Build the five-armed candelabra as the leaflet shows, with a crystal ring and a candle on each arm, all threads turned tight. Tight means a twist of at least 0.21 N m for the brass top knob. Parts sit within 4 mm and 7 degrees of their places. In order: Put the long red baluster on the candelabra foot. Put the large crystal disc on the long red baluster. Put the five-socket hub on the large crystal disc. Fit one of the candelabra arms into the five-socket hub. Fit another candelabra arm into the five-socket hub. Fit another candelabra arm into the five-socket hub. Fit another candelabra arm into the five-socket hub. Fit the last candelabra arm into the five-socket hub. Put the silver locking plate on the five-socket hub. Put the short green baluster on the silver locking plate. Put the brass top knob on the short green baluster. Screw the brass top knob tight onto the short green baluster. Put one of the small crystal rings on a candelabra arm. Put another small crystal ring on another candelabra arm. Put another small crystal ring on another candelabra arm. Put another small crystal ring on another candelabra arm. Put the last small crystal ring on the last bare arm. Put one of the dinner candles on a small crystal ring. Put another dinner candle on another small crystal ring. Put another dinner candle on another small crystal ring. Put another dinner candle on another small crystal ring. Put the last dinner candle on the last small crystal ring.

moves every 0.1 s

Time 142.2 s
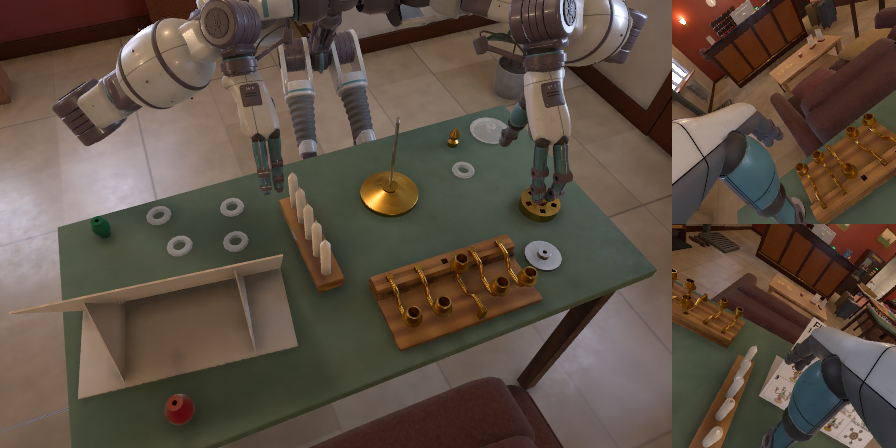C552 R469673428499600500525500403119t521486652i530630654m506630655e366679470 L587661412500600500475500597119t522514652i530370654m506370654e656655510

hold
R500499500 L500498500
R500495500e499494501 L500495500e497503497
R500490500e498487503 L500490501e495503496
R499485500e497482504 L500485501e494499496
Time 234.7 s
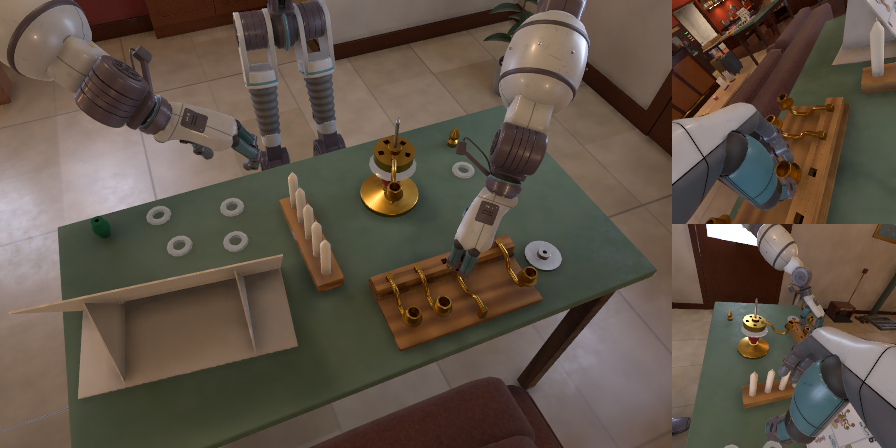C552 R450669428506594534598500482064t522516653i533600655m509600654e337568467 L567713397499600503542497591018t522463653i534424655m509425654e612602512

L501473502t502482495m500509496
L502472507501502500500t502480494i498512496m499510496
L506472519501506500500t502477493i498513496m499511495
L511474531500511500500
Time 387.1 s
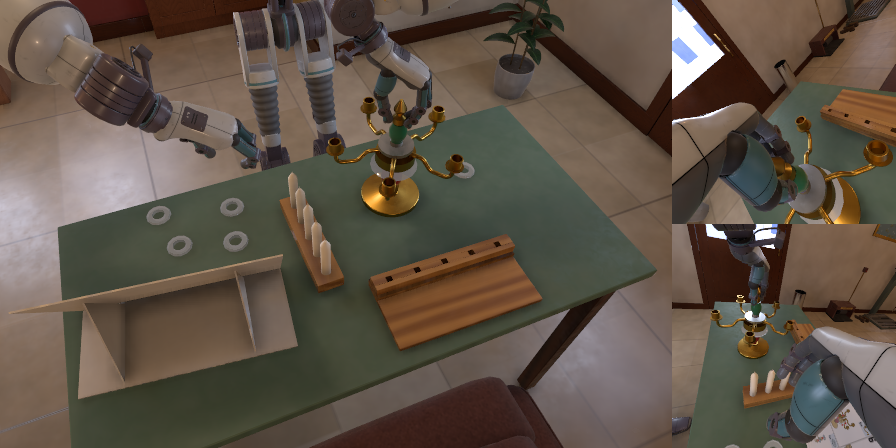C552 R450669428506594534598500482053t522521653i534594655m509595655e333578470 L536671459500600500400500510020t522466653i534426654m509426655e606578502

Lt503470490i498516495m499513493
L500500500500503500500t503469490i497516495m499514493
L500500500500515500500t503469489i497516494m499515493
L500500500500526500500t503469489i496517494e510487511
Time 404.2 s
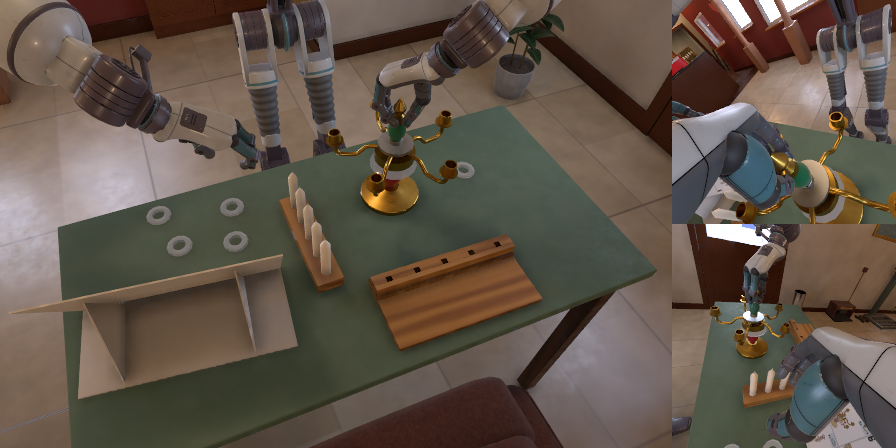C552 R450669428506594534598500482053t522521653i534594655m509595655e333578470 L535671458500600499595500467011t520459652i532420656m508435652e626584529

hold
hold
hold
hold
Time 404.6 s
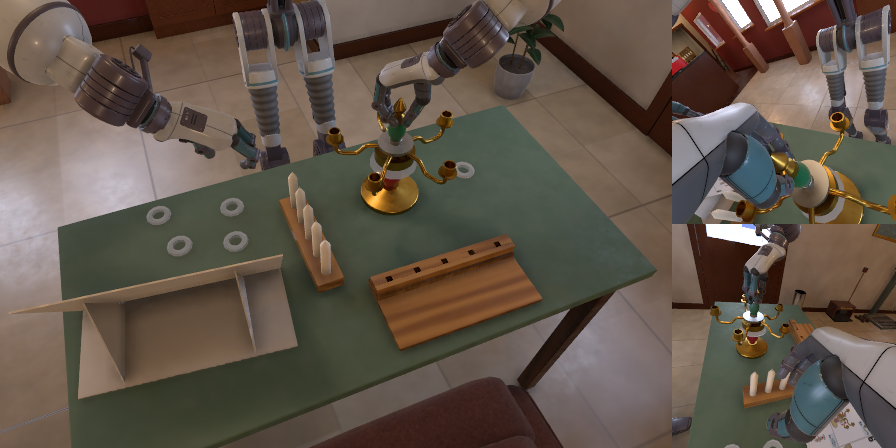C552 R450669428506594534598500482053t522521653i534594655m509595655e333578470 L535671458500600499594500467011t519459652i533420656m508435653e626584529

hold
L503501504501508499500
L503501504501516499500e492499487
L502501504501520499500e490498483
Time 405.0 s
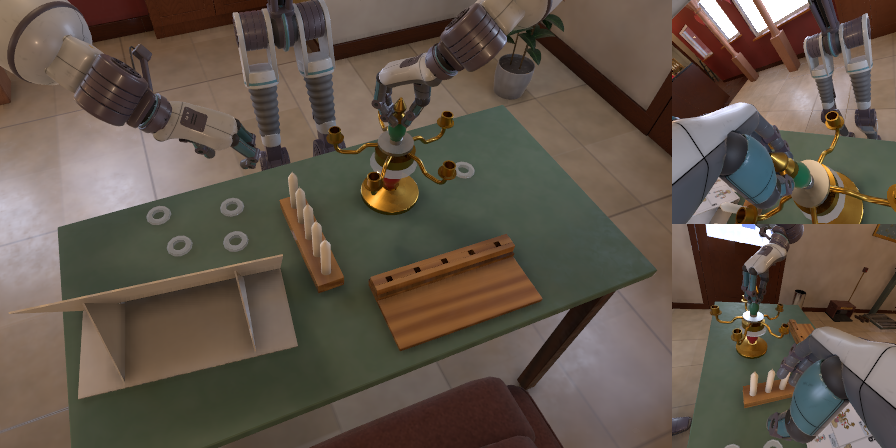C552 R450669428506594534598500482053t522521653i534594655m509595655e333578470 L535671459499600499589500454011t520459652i532420656m508436653e624585526

L502501504501520498500
L503501504501520498500
L503500504501519498500i497530488m500499500
L504500503501512499500
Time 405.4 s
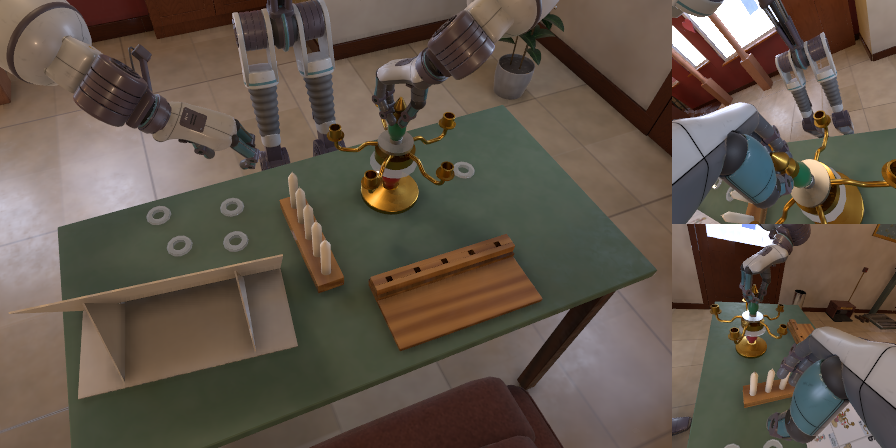C552 R450669428506594534598500482053t522521653i534594655m509595655e333578470 L534671459499600500574500433009t520458652i531420656m508437652e620585520

Lt507473489i498529488
L505500502500502498500
hold
hold
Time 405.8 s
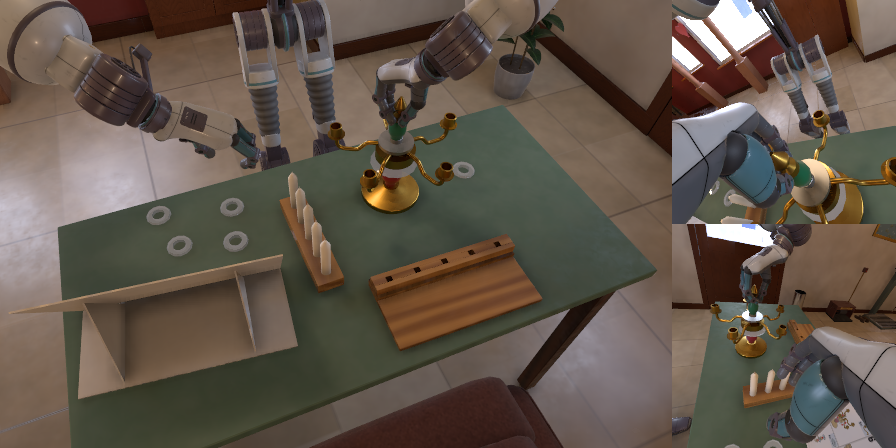C552 R450669428506594534598500482053t522521653i534594655m509595655e333578470 L535671459499600499573500432009t520457651i531419656m508437652e619585519

L504500502
Li498531488m500499501
L504500502501502499500
L504500503501508499500e496497494
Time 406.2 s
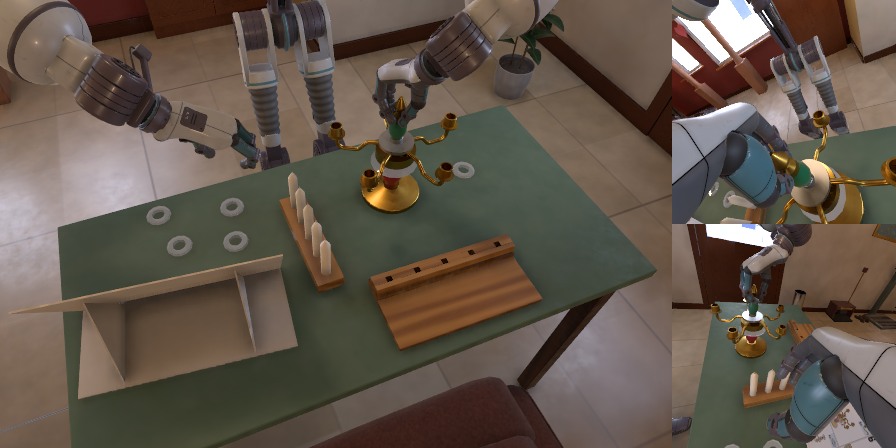C552 R450669428506594534598500482053t522521653i534594655m509595655e333578470 L535671459499600500572501430009t520457651i531419656m508436653e619585519

L504501504500515499500e492496489
L503501505500519498500
L504500505500520498500t505473490i500529489
L505501505501521498500i500530488
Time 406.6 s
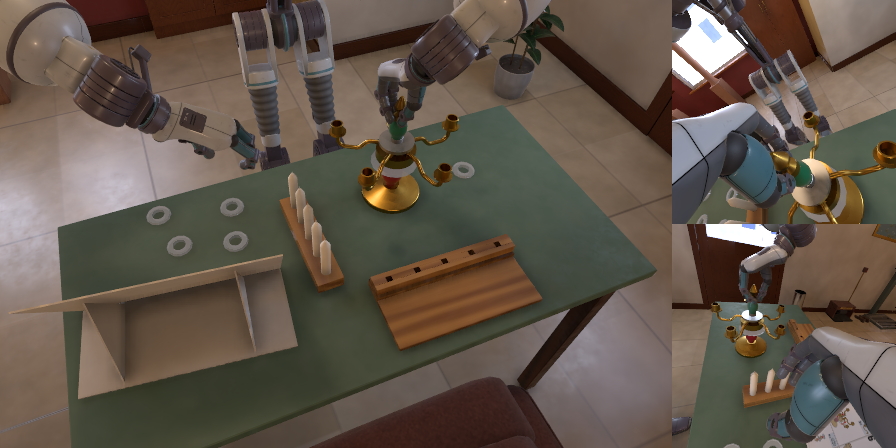C552 R450669428506594534598500482053t522521653i534594655m509595655e333578470 L534671460499600499552500415010t522459652i533420656m508436653e616584514

L505501504501520498500t503474490i499527490m499509494e489497487
L504501502501513498500t505472489i495528489m500507495
hold
Li494528489m500504498
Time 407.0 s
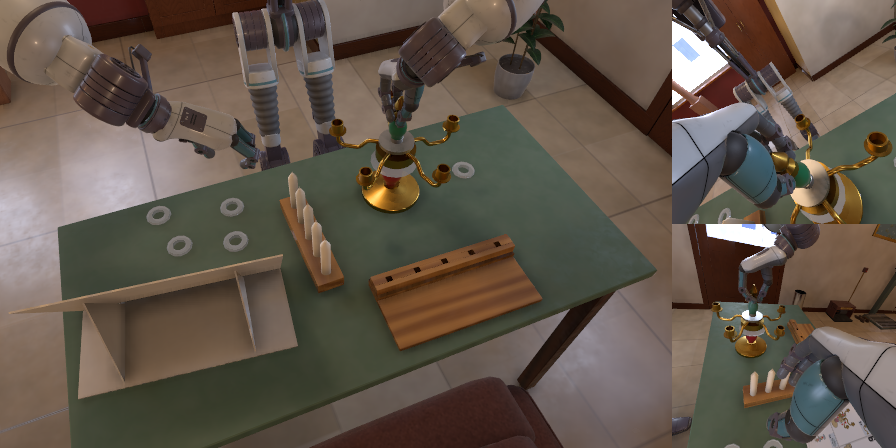C552 R450669428506594534598500482053t522521653i534594655m509595655e333578470 L534672460500600500539500408009t522459652i537421656m509438651e613584510

L505500502500501499500
Lt503479493i495521493m500502499
Lt501493498i500508498m500501499
Lt501500500i502500500m500500499
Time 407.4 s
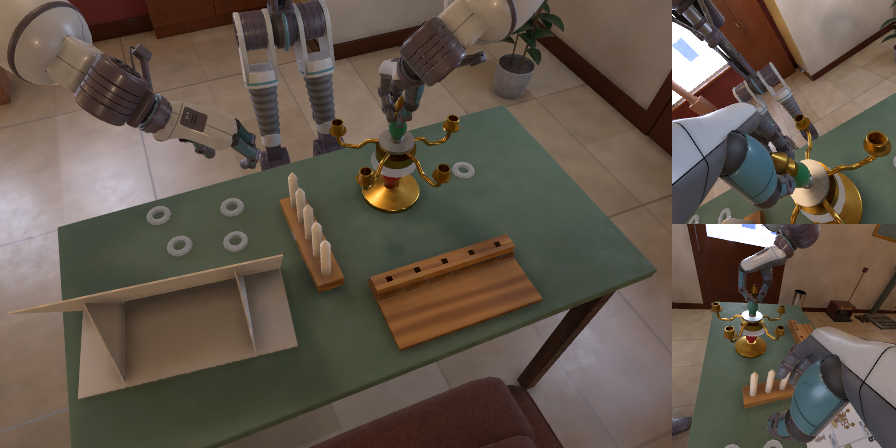C552 R450669428506594534598500482053t522521653i534594655m509595655e333578470 L534671460500600500539500408011t521460652i536420656m508438651e613584510

Lt500501500
Li501500500m500499500
Lt500501500i500500499m501499500
Lt500502500i500498499m501496500
Lt500507500i499495499m501488501
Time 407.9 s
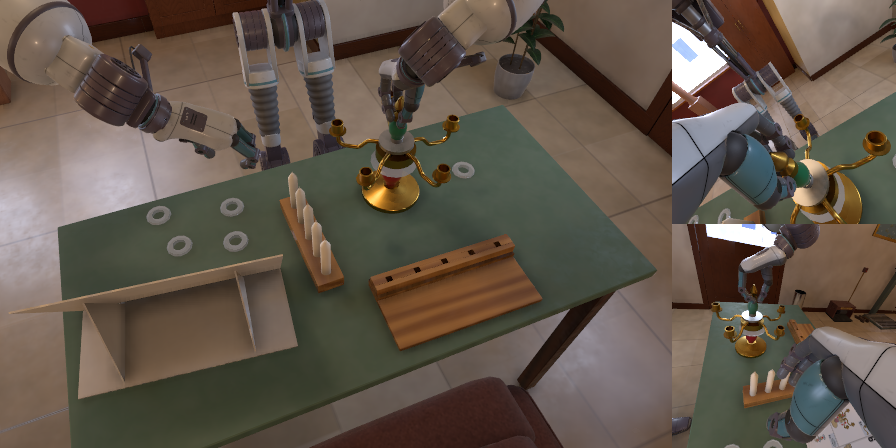C552 R450669428506594534598500482053t522521653i534594655m509595655e333578470 L534672460500600500538500408015t521462652i537417655m509437651e613584510

Lt500510500i498493499m501477502
Li497495499m501473503
Lt500504501i498499500m500477503
Lt500500501m500495502
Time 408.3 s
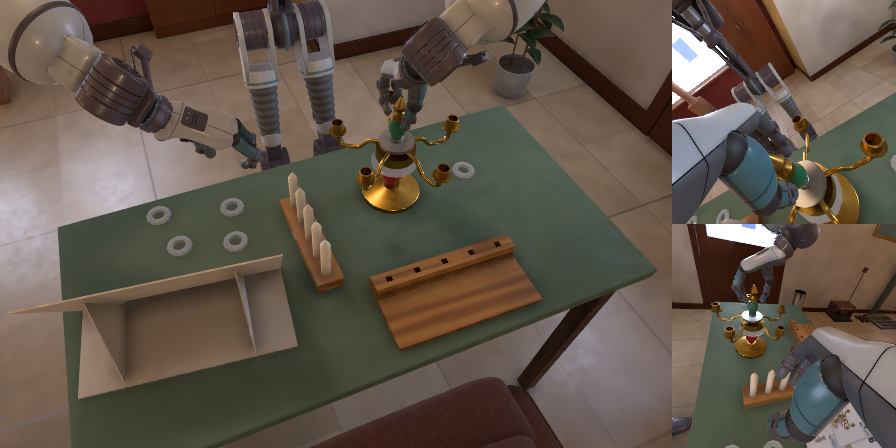C552 R450668428506594534598500482053t522521653i534594655m509595655e333578469 L536672461500600500539500408041t521472653i534411654m509409654e613584510

L500500500500498500500m500504501
L500500500500489500500i500501500m500507500
L501500501500479500500
L502500503500474500500e516500520
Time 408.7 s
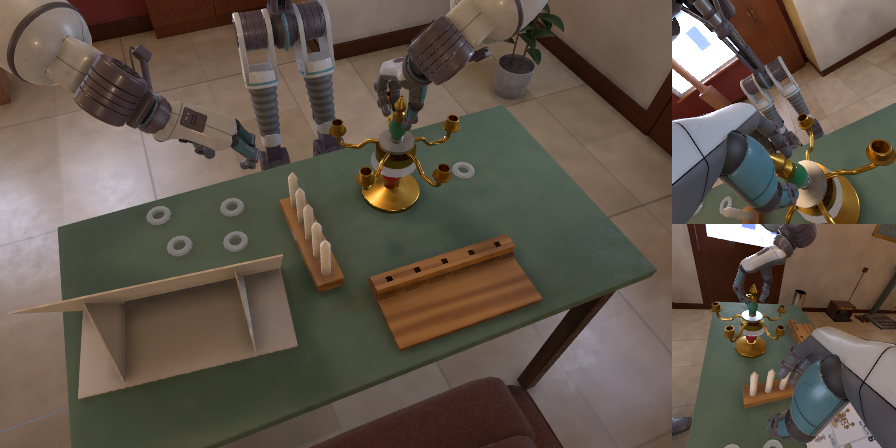C552 R450669428506594534598500482053t522521653i534594655m509595655e333578470 L535672461501600500552500415038t521471653i534413655m509413654e616585514

L503500503500473500500
L502500502500473500500
L501500501500473501500e516500525
L501500500500473501500
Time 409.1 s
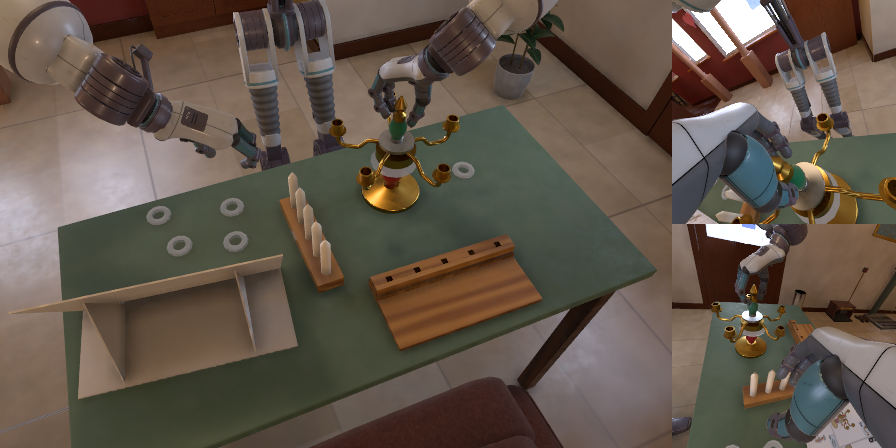C552 R450669428506594534598500482053t522521653i534594655m509595655e333578470 L536672462501600500580499441037t521471653i534413655m509413654e622584523

L500499500499475501500
L500500501500484501500
L500499500500493501500
L500500499
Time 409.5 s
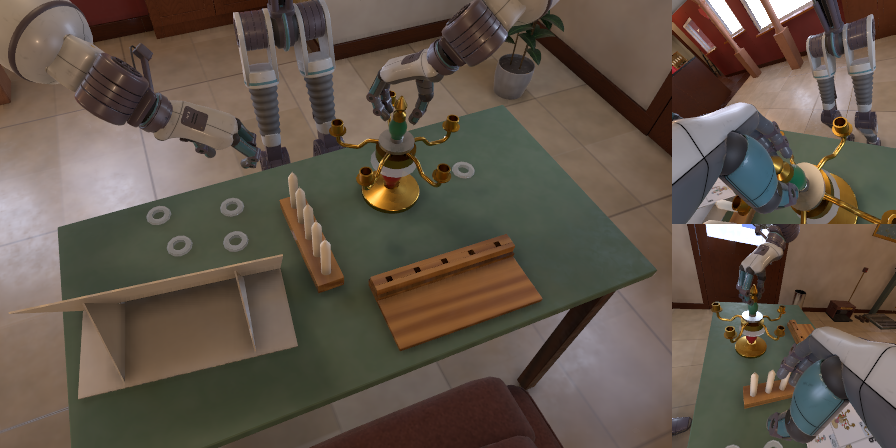C552 R450668428506594534598500482053t522521653i534594655m509595655e333578470 L536671462501600500592500462037t521471653i534413655m509413654e626584529

hold
hold
hold
Lt500496500i500504500m500503500
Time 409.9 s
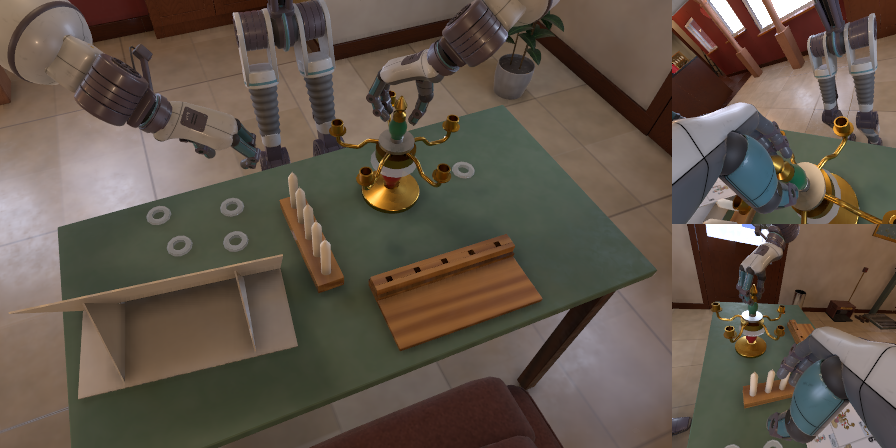C552 R450669428506594534598500482053t522521653i534594655m509595655e333578470 L536672462500600500593500462037t521471653i534413655m509413654e626585530

Lt500495500i500505500m500505500
Lt500495500i500506500m500505500
L500500500t500495500i499506500m500505500
Lt500496500i499506500m500505500
